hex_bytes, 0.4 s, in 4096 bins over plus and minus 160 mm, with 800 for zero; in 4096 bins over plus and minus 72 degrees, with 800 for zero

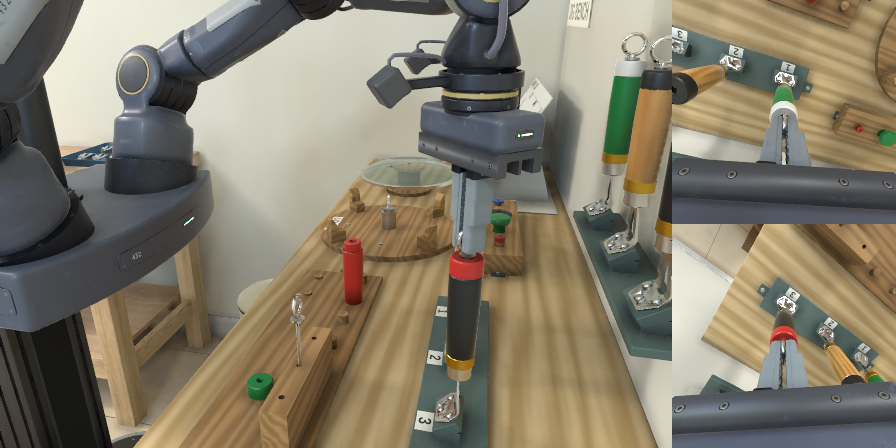R 120 193 448, 0 100 0, -43 0 91, 4. L 186 193 679, 0 100 0, 7 0 100, 4. Base. Camera 421, -1 37 93, 100 3 0

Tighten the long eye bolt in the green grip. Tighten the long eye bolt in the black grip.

800800800801800805AA7800800800800800800AA7800800800
